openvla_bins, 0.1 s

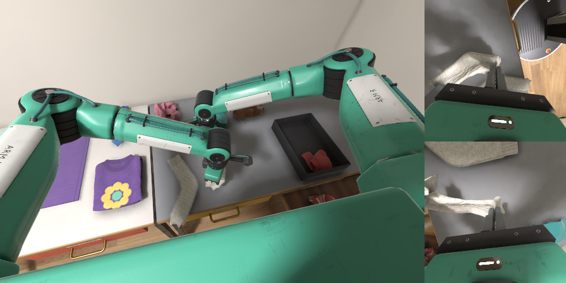R -21 5 751, 0 58 81, -58 -66 47, 4. L 15 130 660, 0 58 81, -31 78 -55, 2. Base. Head -12 54. Camera 1510, 0 -58 -81

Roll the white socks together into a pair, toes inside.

118 138 122 128 128 128 10 117 138 121 129 128 128 8 128 128 128 128 128
